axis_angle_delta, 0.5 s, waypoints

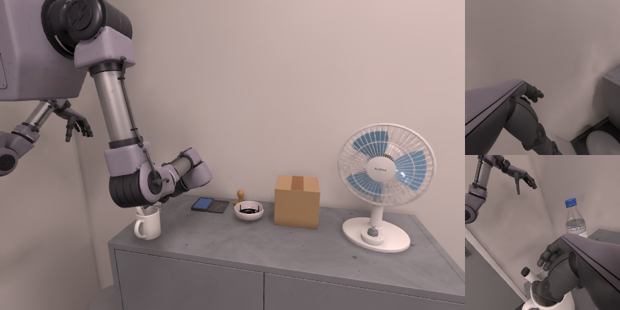R 271 -122 128, -59 57 -57, 70 71 -1, 28, tips 15 25 124, 22 68 126, 5 67 125, -12 41 60, -27 39 54. L 450 300 317, 0 0 -100, -100 0 0, 96, tips 15 12 123, 26 -105 124, 5 -106 125, -16 -106 122, -40 -102 103. Base. Camera -470 -644 516, 93 25 -25, 26 -97 -2

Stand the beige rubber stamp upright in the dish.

right position: 0.1 -0.1 0.1; rotation: -0.81 -0.59 -0.07 0.2; gripper: 3.6; thumb: 0.0 -0.4 0.0; index: 0.0 0.5 0.0; middle: 0.0 0.5 0.0; ring: 0.0 -0.1 0.5; little: 0.0 -0.1 0.6
left position: 0.0 0.0 0.0; thumb: 0.0 0.0 0.0
base: 0.0 0.0 0.0
